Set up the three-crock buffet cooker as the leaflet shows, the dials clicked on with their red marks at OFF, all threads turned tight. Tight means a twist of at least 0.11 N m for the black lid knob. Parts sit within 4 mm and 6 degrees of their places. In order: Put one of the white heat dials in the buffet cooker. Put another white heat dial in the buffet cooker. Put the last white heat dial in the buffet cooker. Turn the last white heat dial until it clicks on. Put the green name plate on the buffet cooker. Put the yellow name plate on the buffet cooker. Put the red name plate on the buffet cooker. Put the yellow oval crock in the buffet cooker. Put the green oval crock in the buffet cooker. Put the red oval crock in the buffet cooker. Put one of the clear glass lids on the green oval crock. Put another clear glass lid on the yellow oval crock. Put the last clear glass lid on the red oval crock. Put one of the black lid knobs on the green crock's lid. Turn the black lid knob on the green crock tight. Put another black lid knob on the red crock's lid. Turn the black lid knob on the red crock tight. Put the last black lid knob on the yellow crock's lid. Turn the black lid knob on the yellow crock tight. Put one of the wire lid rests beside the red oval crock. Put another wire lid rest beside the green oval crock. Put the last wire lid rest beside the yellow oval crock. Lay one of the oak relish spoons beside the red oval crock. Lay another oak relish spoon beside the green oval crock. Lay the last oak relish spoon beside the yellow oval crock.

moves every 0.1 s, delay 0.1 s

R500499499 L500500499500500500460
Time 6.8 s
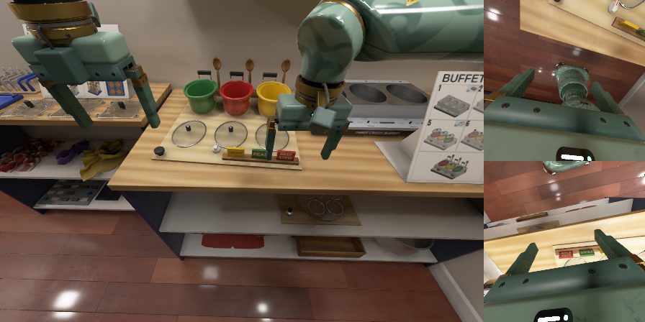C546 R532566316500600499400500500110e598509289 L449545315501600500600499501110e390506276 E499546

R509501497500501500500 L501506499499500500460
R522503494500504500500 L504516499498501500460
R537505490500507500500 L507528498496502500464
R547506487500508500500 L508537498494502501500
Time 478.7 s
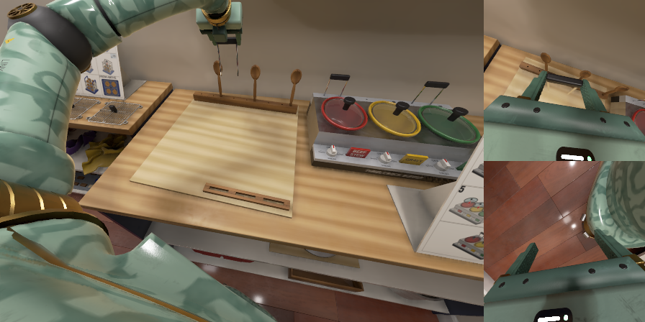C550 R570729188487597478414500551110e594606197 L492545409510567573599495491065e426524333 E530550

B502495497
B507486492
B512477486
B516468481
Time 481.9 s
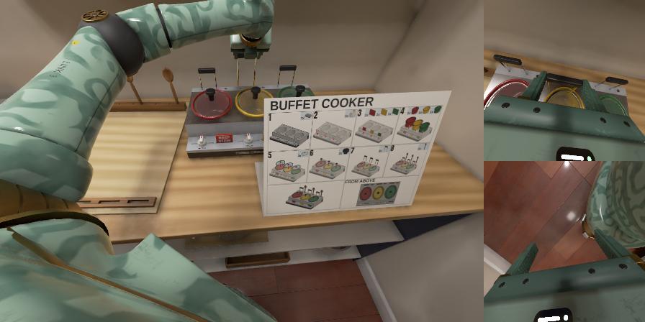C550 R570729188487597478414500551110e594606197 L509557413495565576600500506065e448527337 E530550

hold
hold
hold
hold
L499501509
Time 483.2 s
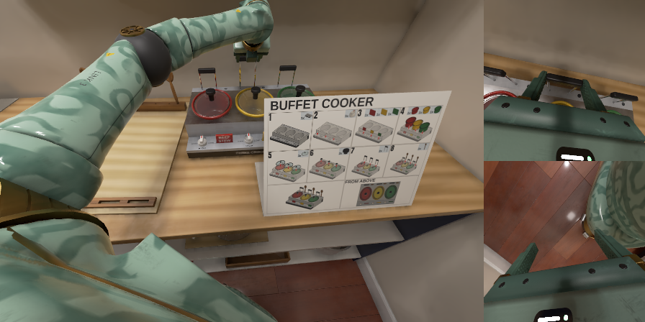C550 R570729188487597478414500551110e594606197 L509564426496567574600499507065e458532337 E530550

L500501502
L499500502
L499501502
L499501501
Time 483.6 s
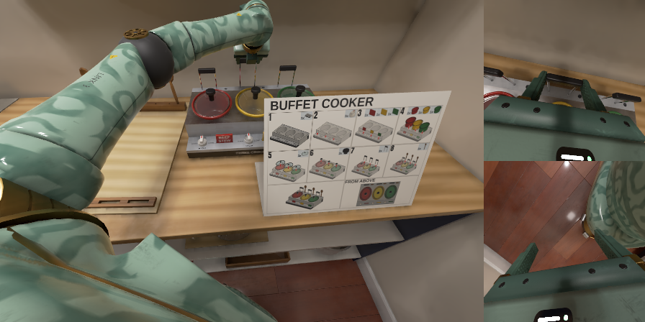C550 R570729188487597478414500551110e594606198 L509566427496567574600499507065e459533337 E530550

L500501499
L500501499
hold
hold
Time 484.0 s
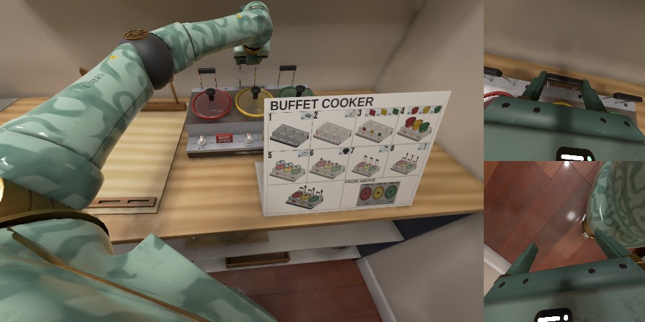C550 R570729188487597478414500551110e594606198 L509566427496567574600499507065e458533337 E530550

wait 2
L500506499
L500512499
L500514500
L500512500e500502500
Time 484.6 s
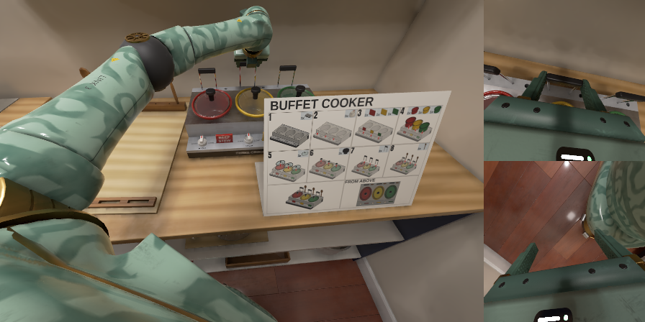C550 R570729188487597478414500551110e594606197 L509570427496567574600499507065e458535337 E530550

L499510500
L500507500
hold
hold
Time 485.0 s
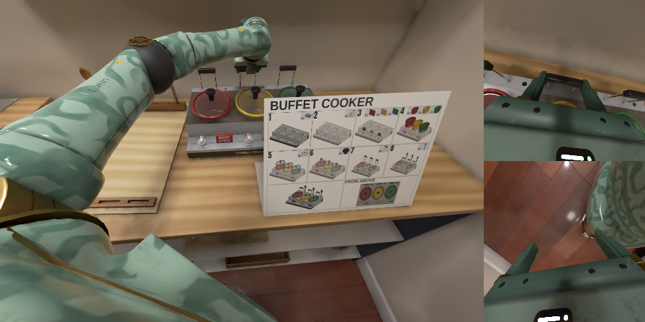C550 R570729188487597478414500551110e594606198 L509574427496567574600499507065e458536337 E530550

L500501500500500500513
hold
hold
hold
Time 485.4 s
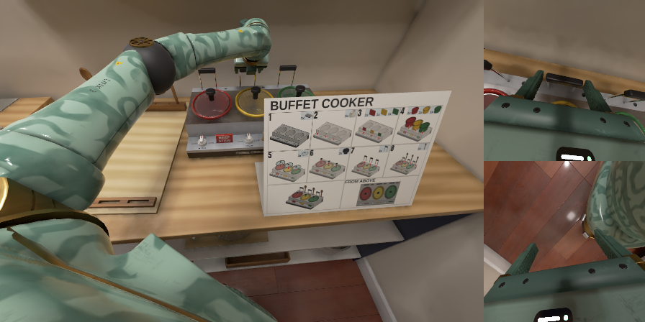C550 R570729188487597478414500551110e594606197 L509574427496567574600499507078e458536337 E530550

L500498498
L500492490
L497487482
L484489478501499500500
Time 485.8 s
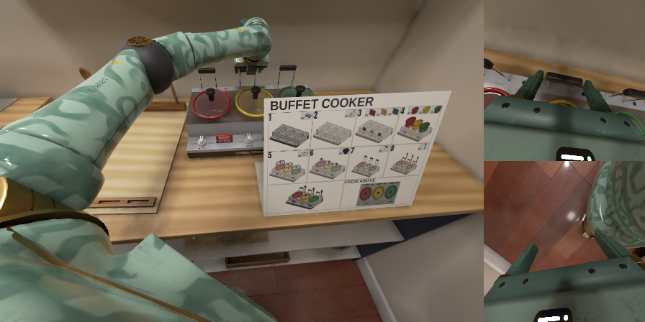C550 R570729188487597478414500551110e594606197 L509572424496567574600499507078e454534337 E530550

L468495478501497500500
L455501481500496500500
L450504484500496500500
L448506484500496500500e451498490
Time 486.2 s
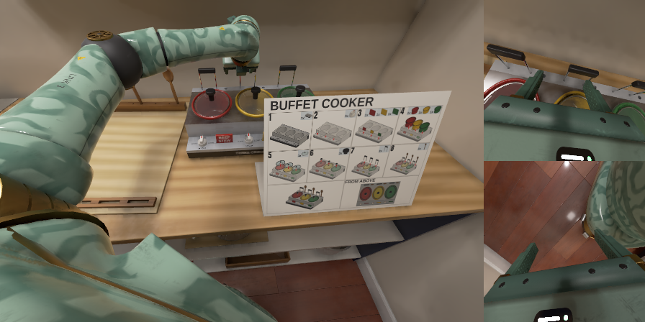C550 R570729188487597478414500551110e594606197 L495571416493566575599499511078e434534336 E530550

L448506484500496501500e453499487
L448506484500495501500
L448507484500495501500
L448506484500496500500
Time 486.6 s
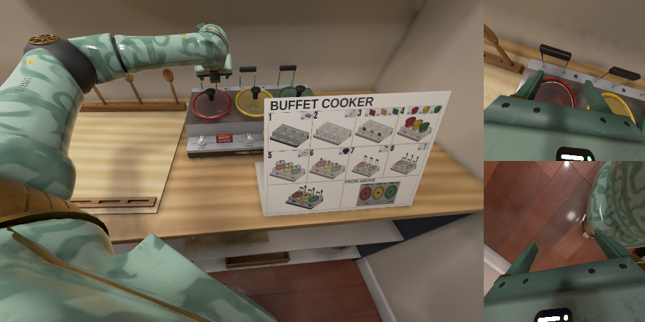C550 R570729188487597478414500551110e594606197 L473573409488565575599499517078e415535330 E530550

L448506484500496500500
L447507485500495501500
L448510488500495501500
L451516499500496501500
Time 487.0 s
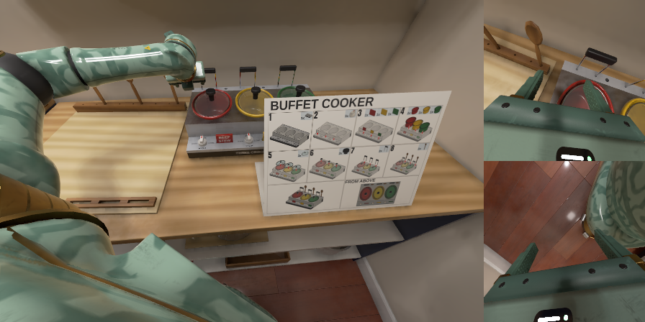C550 R570729188487597478414500551110e594606198 L451576403483564575597499523078e399537320 E530550

L458522511500497501500
L471524519500497500500
L485521521
L493514518
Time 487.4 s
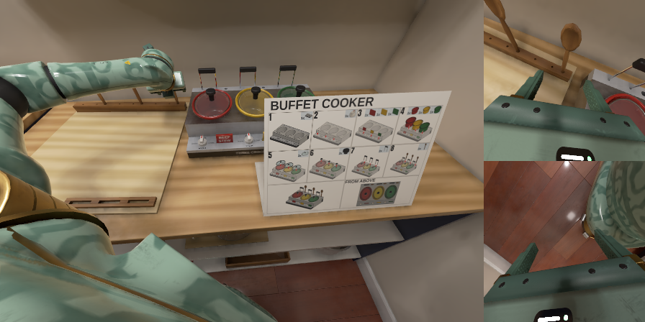C550 R570729188487597478414500551110e594606197 L436585408479564574596499528078e396540318 E530550

L498508512
L500504506
hold
hold
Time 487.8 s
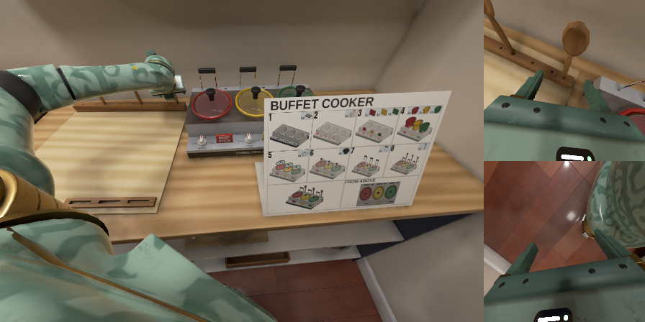C550 R570729188487597478414500551110e594606197 L434589413479564574596499528078e398541320 E530550

hold
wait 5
L499502506500500500494
L498505513500501499500e506498505
L496507517500501499494
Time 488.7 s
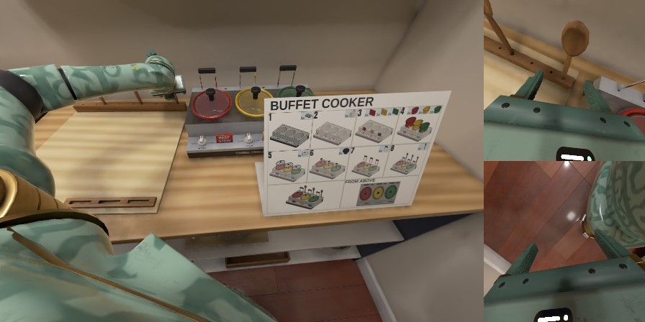C550 R570729188487597478414500551110e594606198 L434590415480564574596499527072e399540321 E530550

L495506518
L496506515500500500494
L497503510
L498501504500500500494
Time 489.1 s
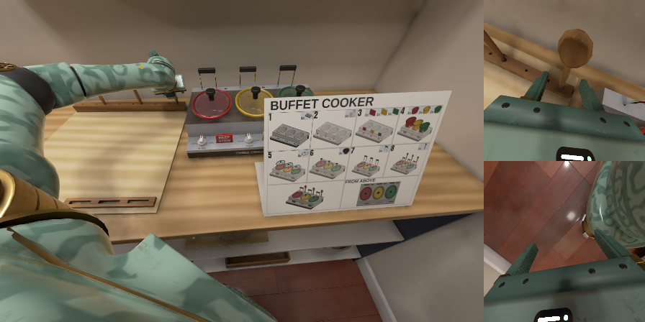C550 R570729188487597478414500551110e594606197 L433593422480565574596498527060e403541324 E530550

hold
L500500500500500500494
hold
L500499500500500499494
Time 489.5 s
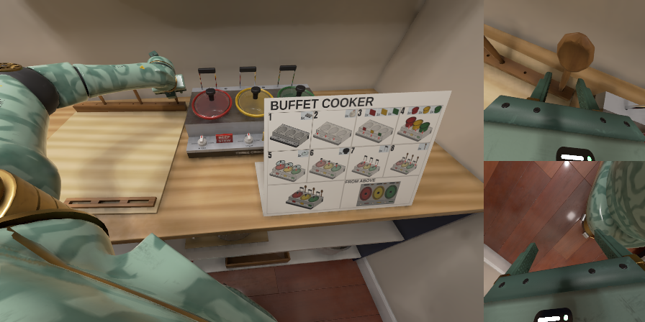C550 R570729188487597478414500551110e594606197 L432593423480565574596499527048e403541324 E530550

L500499499
L500499499500500500494
hold
L500500500500500500494
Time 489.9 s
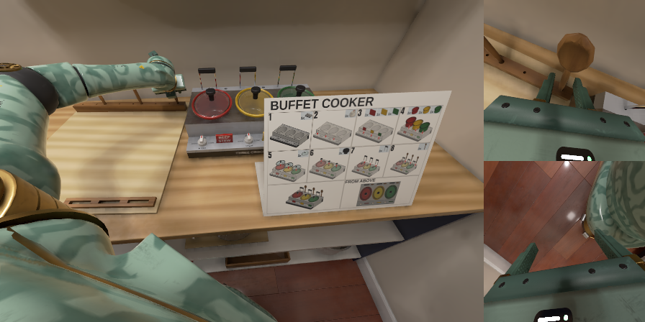C550 R570729188487597478414500551110e594606197 L432593422481565574596498527036e403541324 E530550

hold
L500499499501500500494
L500499499
L499500500500500500494
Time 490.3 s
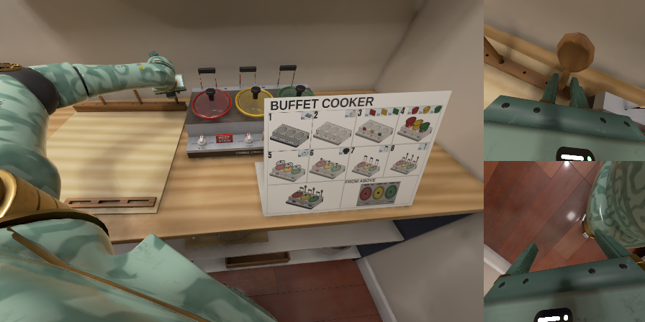C550 R570729188487597478414500551110e594606197 L432593422481564574596498527024e403541323 E530550

hold
L500499500500500500494
hold
L500499499500500500496
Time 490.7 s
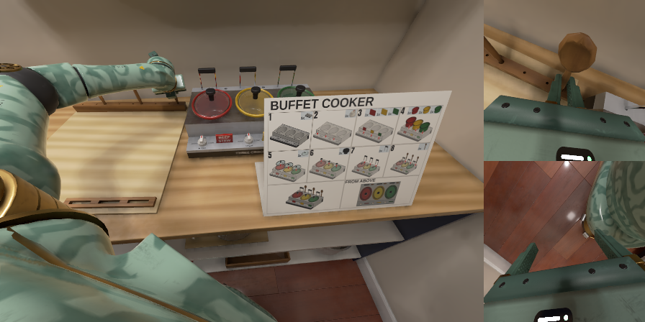C550 R570729188487597478414500551110e594606197 L432593423481564574596498527012e403541324 E530550

hold
L500500500500500500497
L500499500500500500497
L500499500500500500504
hold
hold
L500500499
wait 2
L499488500
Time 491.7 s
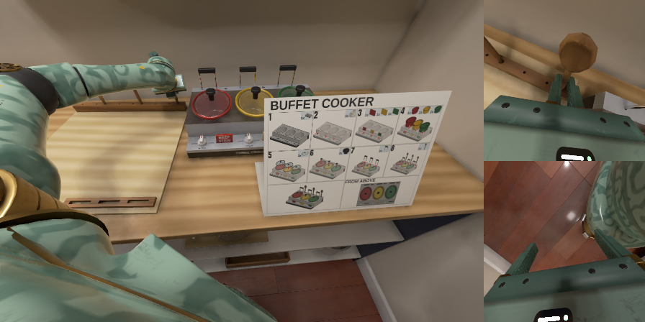C550 R570729188487597478414500551110e594606197 L432593422481564574596498527012e403541324 E530550

L499477500
L500473499
L500473498
L501474492
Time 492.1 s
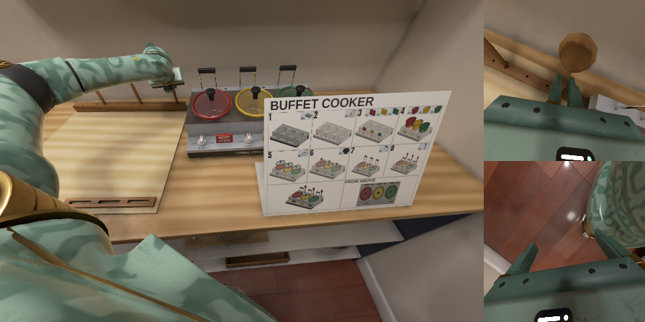C550 R570729188487597478414500551110e594606197 L432584422481564574596498527012e402539323 E530550

L503474484
L508470477
L515465474
L529465480500499500500e506486505
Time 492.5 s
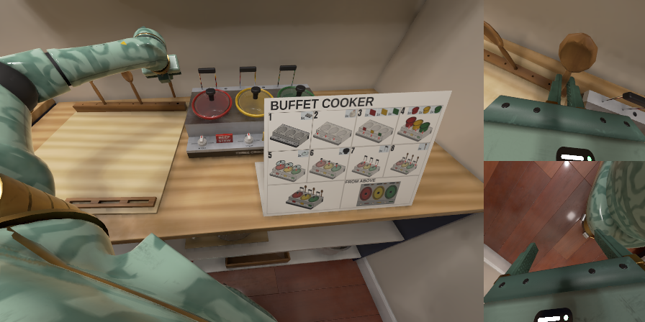C550 R570729188487597478414500551110e594606197 L435572415481564574596498527012e397536319 E530550

L542471490499498501500e522485516
L550479501499498501500e536487525
L553488507500498501500e542489526
L554490510501498501500
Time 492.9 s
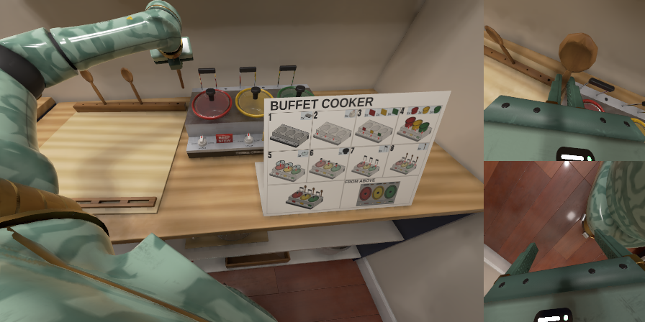C550 R570729188487597478414500551110e594606198 L452561412479565573596499529012e410531328 E530550

L554491511
L554495511500499500500
L551500511500498500500
L541510508
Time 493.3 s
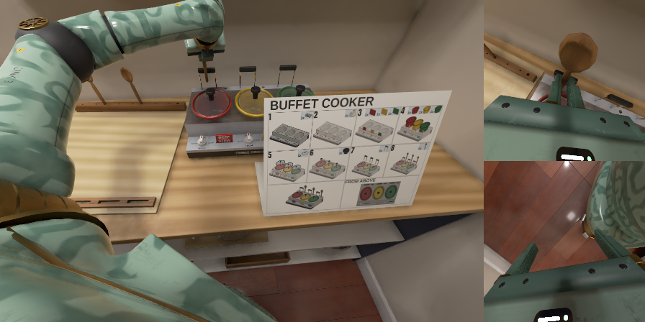C550 R570729188487597478414500551110e594605197 L476558416476565572595500531012e433528336 E530550

L528519505
L514519503
L505514501
L501507500
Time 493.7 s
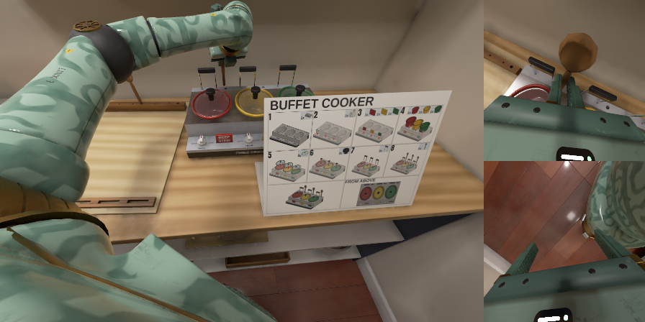C550 R570729188487597478414500551110e594605197 L486565419475565572595500532012e441531337 E530550

hold
hold
L500500499
hold
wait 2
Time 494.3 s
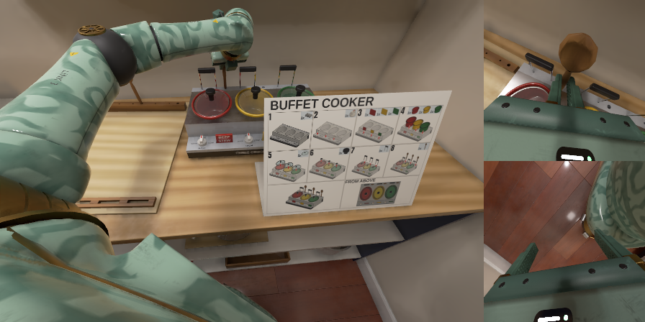C550 R570729188487597478414500551110e594605197 L486567418476565572595500532012e440531337 E530550

L498498509500500499500
L497498517500499498500
L498504515
L500510510e507502500
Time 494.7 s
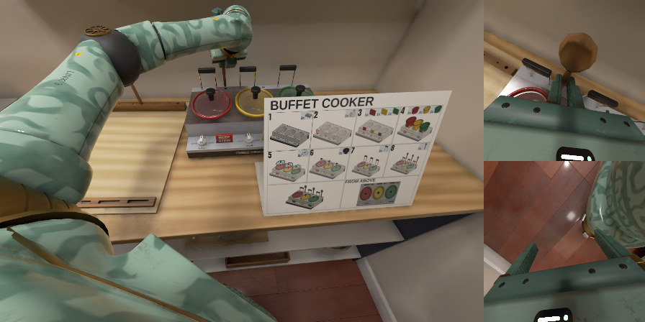C550 R570729188487597478414500551110e594605197 L486567424476565572594498533012e444532337 E530550

L500511505
L500507502
L499506500
L500504500
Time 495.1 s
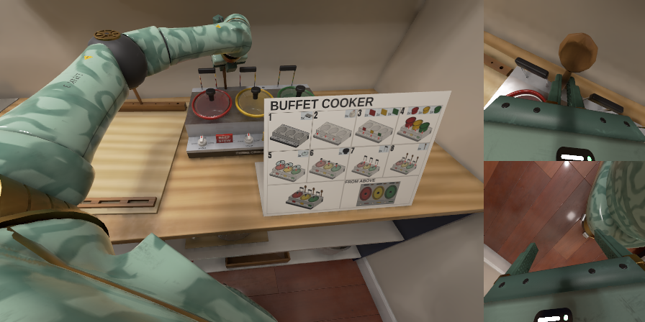C550 R570729188487597478414500551110e594606198 L486571425476565572594498533012e445533338 E530550

L500502500
hold
hold
L500506500
L500512499
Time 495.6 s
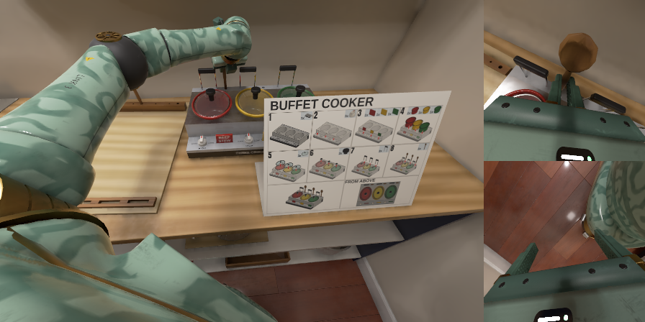C550 R570729188487597478414500551110e594606198 L486572426476565572594498533012e445534338 E530550

L500514500
L500513500
L500510500
L499507500
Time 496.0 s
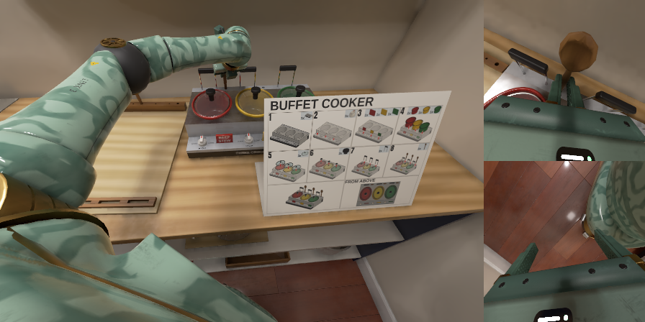C550 R570729188487597478414500551110e594606198 L486578426476565572594498533012e445537338 E530550

L499504500
hold
hold
hold
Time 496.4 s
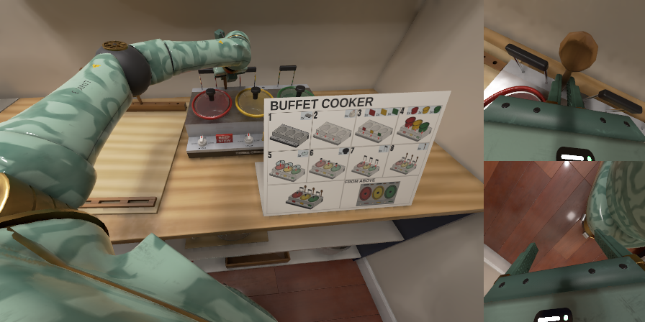C550 R570729188487597478414500551110e594606198 L486579426476565572594498533012e445537338 E530550

L500501500499500500519
hold
hold
hold
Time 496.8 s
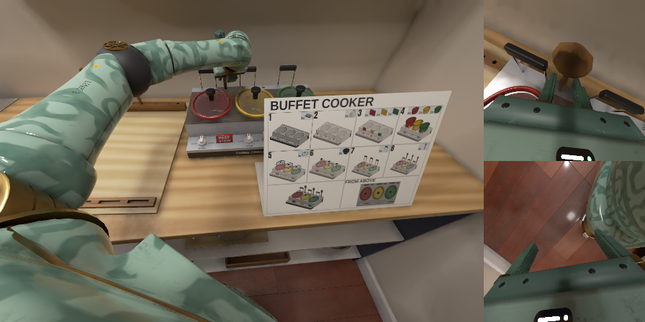C550 R570729188487597478414500551110e594606197 L486580426476566572594498533031e445537338 E530550

L501496494
L504491485
L502487477501502500500
L494486471500504500500
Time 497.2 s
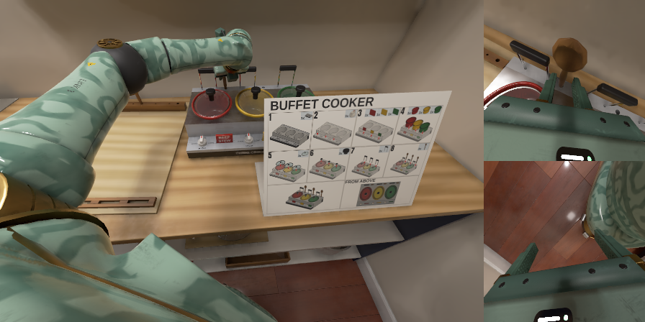C550 R570729188487597478414500551110e594606198 L487577420477565572595498532031e441536338 E530550

L481488470500507500500e456490492
L466492474500510500500
L458495477499512500500
L456496479499512501500
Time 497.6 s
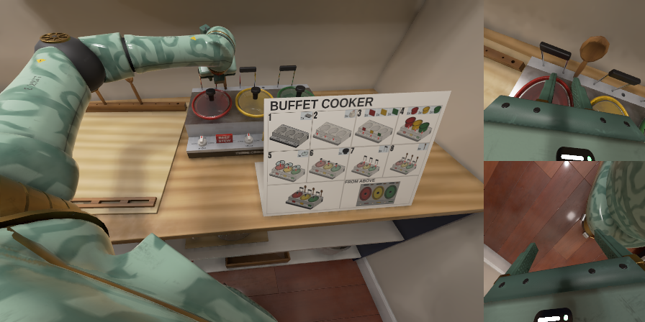C550 R570729188487597478414500551110e594606198 L475573409487565575598498518031e419534332 E530550

L461496481500511501500
L469497485500508500500
L480498490500505500500
L491499496
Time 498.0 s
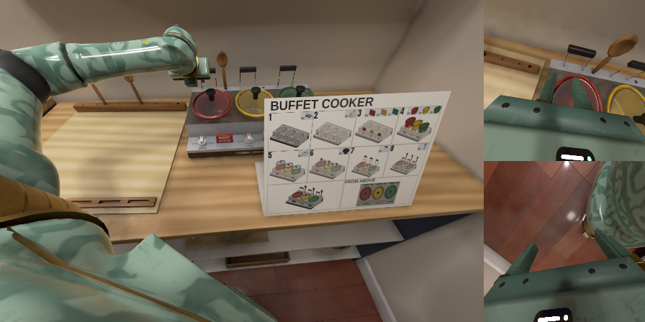C550 R570729188487597478414500551110e594606198 L462571402497564577600499505031e402536323 E530550

hold
L500500500
hold
hold
hold
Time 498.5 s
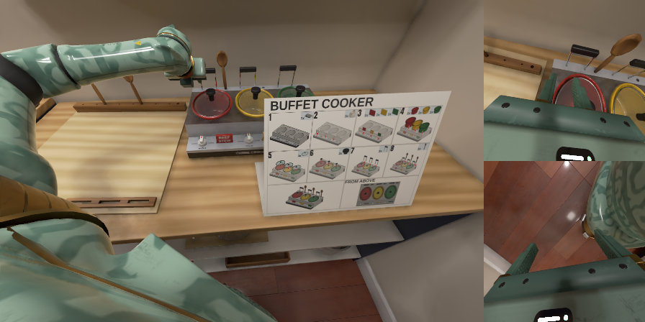C550 R570729188487597478414500551110e594606198 L461571402497564577600499505031e401536322 E530550

B498503500
B494509500
B489515500
L497500499 B485521500
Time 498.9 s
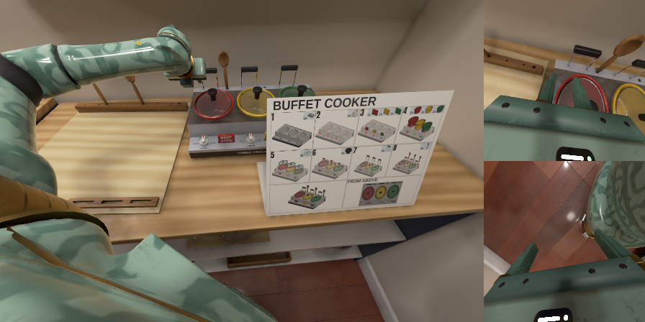C550 R570729188487597478414500551110e593606198 L461571402497564577600499505031e401536322 E530550

B482527499
B478532499
B475536500
B474538500
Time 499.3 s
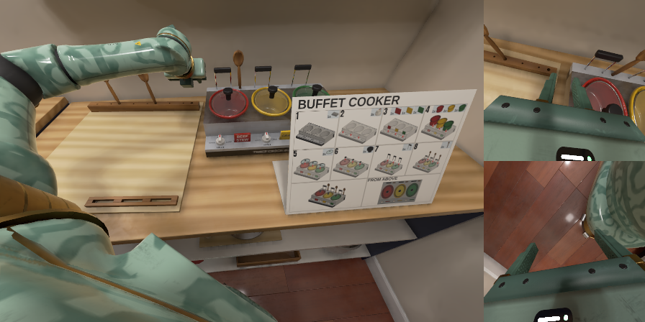C550 R570729188487597478414500551110e594606198 L461572402497564577600499505031e401536322 E530550

B473539500
B472540500
B472540500
B474538499
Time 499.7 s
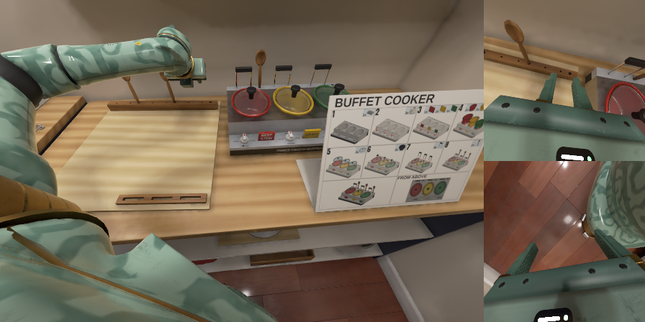C550 R570729188487597478414500551110e594606198 L461572402497564577600499505031e401536322 E530550

B476535499
B479531500
B482526500
B485522500
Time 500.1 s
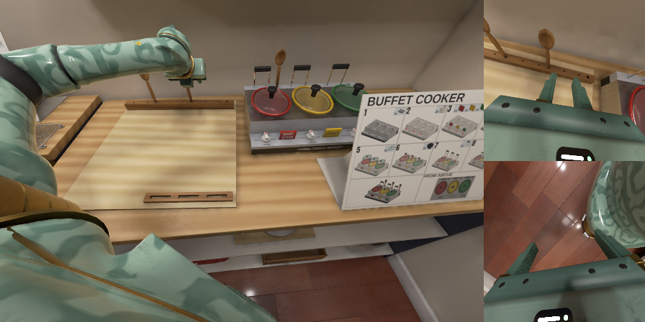C550 R570729188487597478414500551110e594606198 L461572402497564577600499505031e401536322 E530550

B489515500
B494508500
hold
hold
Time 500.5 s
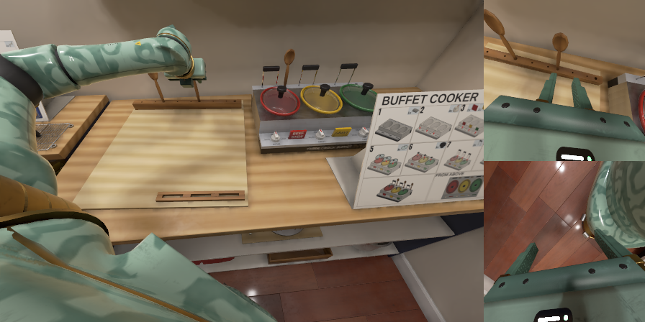C550 R570729188487597478414500551110e594606198 L461572402497564577600499505031e401536322 E530550

hold
hold
hold
hold
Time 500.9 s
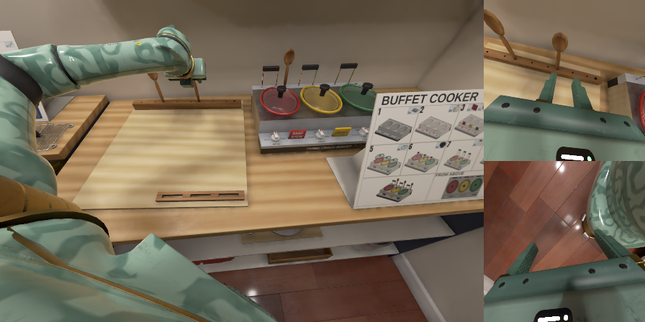C550 R570729188487597478414500551110e594606198 L461572402497564577600499505031e401536322 E530550

L496507507500504500500
L492515514500508500500
L488524522500511501500
L486528526500514501500
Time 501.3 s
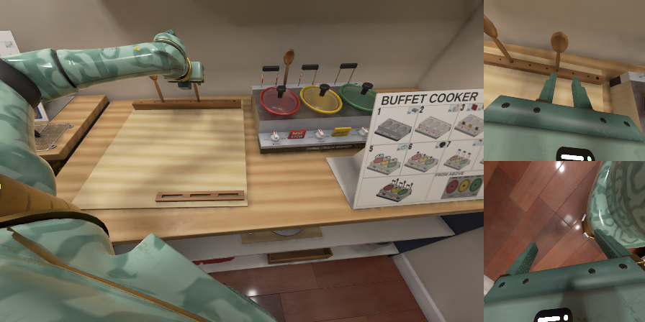C550 R570729188487597478414500551110e594606198 L459578408504564576600499495031e400538321 E530550

L487527525500514501500
L488522521500512500500
L492516514500508500500
L495510508501505500500
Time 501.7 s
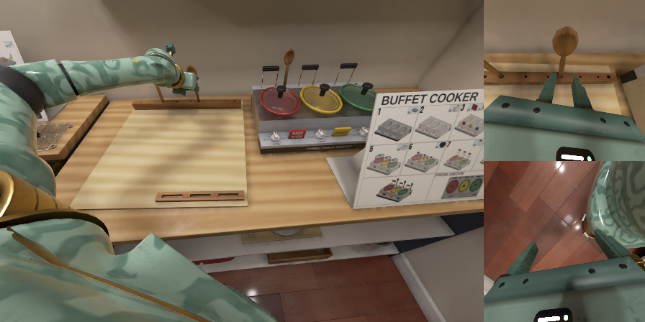C550 R570729188487597478414500551110e594606198 L454587417516565574598500479031e400540321 E530550

L497504504501503500500
hold
hold
hold
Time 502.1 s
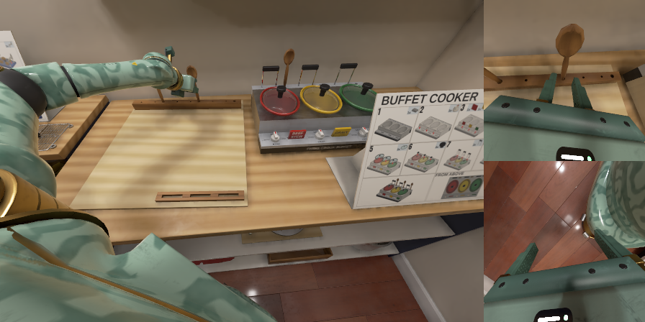C550 R570729188487597478414500551110e594606198 L453589418518564575597500476031e399541321 E530550

L500500500
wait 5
L499499499
hold
hold
hold
L500502506500500499500
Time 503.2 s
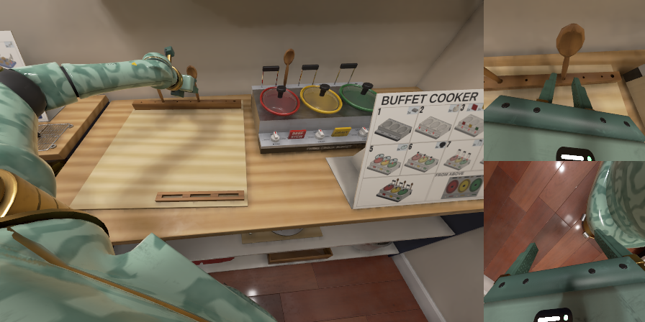C550 R570729188487597478414500551110e594606198 L453588418518564575597500476031e399541321 E530550

L501504513
L503507518499500499500
L504507519500500499500
L504506515
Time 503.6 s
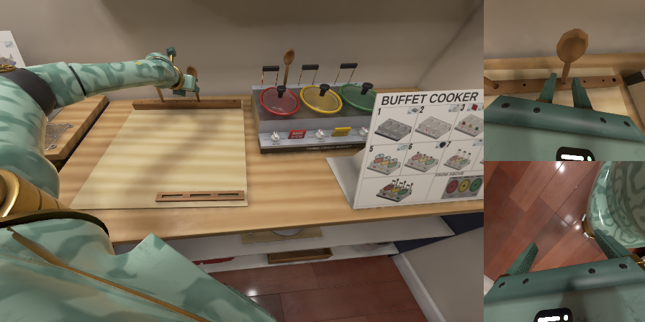C550 R570729188487597478414500551110e594606198 L454591424519564574597498476031e405542325 E530550

L502504509
L501502504
hold
L500499500
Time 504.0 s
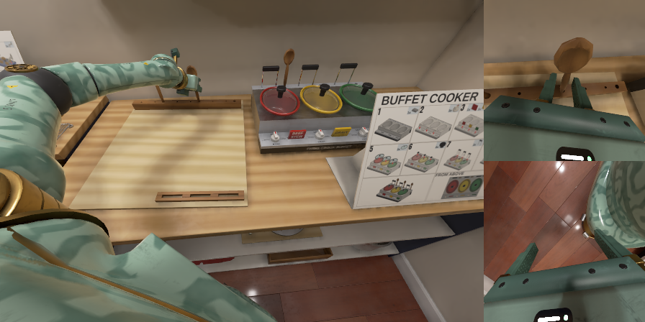C550 R570729188487597478414500551110e594606198 L455593428519564574597498476031e407542326 E530550

hold
L500499500500500500494
hold
L500499500500500500494
hold
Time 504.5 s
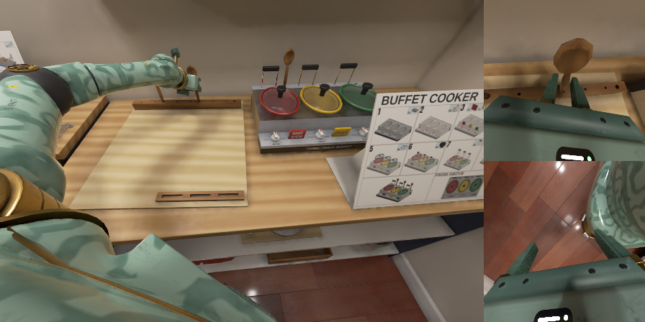C550 R570729188487597478414500551110e594606198 L455593428519564574597498476018e407542326 E530550

L500500499500500500494
hold
L499500500500500500496
hold
